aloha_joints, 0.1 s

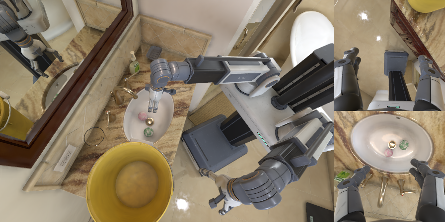R joints 9 105 132 -7 -102 -70, 587 -283 1074, 4 -13 -99, 51 85 -9, 90, tips 0 -53 148, 12 55 148, -12 55 148. L joints 0 111 91 0 -104 90, 556 171 1109, 11 0 -99, 0 -100 1, 126, tips 0 75 145, 12 -74 147, -12 -74 147. Torso joints 661. Camera 746 45 1736, -26 -34 -90, -89 45 9
[0.005, 1.934, 0.091, 0.006, -1.822, 1.569, 1.00, 0.000, 0.075, 0.145, 0.012, -0.074, 0.147, -0.012, -0.074, 0.147, 0.154, 1.838, 0.132, -0.123, -1.773, -1.220, 0.72, 0.000, -0.053, 0.148, 0.012, 0.055, 0.148, -0.012, 0.055, 0.148, 0.661]

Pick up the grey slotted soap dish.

[0.007, 1.939, 0.080, 0.005, -1.809, 1.567, 1.00, 0.000, 0.075, 0.145, 0.012, -0.074, 0.147, -0.012, -0.074, 0.147, 0.213, 1.839, 0.108, -0.169, -1.762, -1.105, 0.81, 0.000, -0.064, 0.146, 0.012, 0.063, 0.146, -0.012, 0.063, 0.146, 0.661]
